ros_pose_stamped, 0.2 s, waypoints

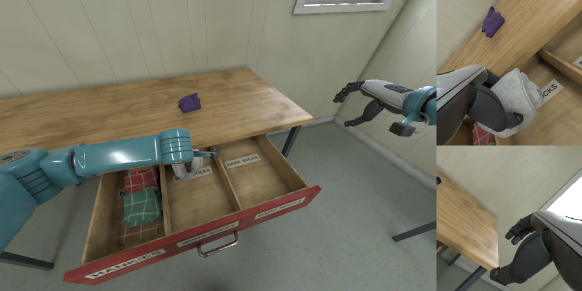R 596 -360 982, 49 8 -87, 85 15 50, 59, tips 15 10 124, 21 84 125, 4 84 125. L 550 107 792, 0 0 -100, -95 -31 0, 25, tips 15 -28 124, 21 -67 125, 5 -68 125. Base. Head 0 45. Camera 210 0 1227, 71 0 -71, 0 -100 0
right_pose: {position: {x: 0.5956, y: -0.3600, z: 0.9822}, orientation: {x: 0.622, y: 0.739, z: 0.197, w: 0.168}}
right_gripper: {position: 0.0595}
right_thumb: {thumb_x: 0.0148, thumb_y: 0.0096, thumb_z: 0.1243}
right_index: {index_x: 0.0213, index_y: 0.0843, index_z: 0.1254}
right_middle: {middle_x: 0.0039, middle_y: 0.0839, middle_z: 0.1250}
left_pose: {position: {x: 0.5497, y: 0.1071, z: 0.7917}, orientation: {x: 0.810, y: -0.586, z: -0.001, w: 0.002}}
left_gripper: {position: 0.0250}
left_thumb: {thumb_x: 0.0154, thumb_y: -0.0276, thumb_z: 0.1239}
left_index: {index_x: 0.0208, index_y: -0.0670, index_z: 0.1254}
left_middle: {middle_x: 0.0045, middle_y: -0.0682, middle_z: 0.1249}
base: {forward: 0.0000, left: 0.0000, turn_left: 0.000}
head: {pan: -0.002, tilt: 0.784}

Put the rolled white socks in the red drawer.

right_gripper: {position: 0.0599}
right_thumb: {thumb_x: 0.0149, thumb_y: 0.0094, thumb_z: 0.1243}
right_index: {index_x: 0.0213, index_y: 0.0845, index_z: 0.1254}
right_middle: {middle_x: 0.0040, middle_y: 0.0849, middle_z: 0.1250}
left_pose: {position: {x: 0.5497, y: 0.1071, z: 0.7827}, orientation: {x: 0.810, y: -0.586, z: -0.001, w: 0.002}}
left_gripper: {position: 0.0241}
left_thumb: {thumb_x: 0.0157, thumb_y: -0.0289, thumb_z: 0.1235}
left_index: {index_x: 0.0208, index_y: -0.0664, index_z: 0.1254}
left_middle: {middle_x: 0.0045, middle_y: -0.0680, middle_z: 0.1249}
base: {forward: 0.0000, left: -0.0001, turn_left: 0.000}
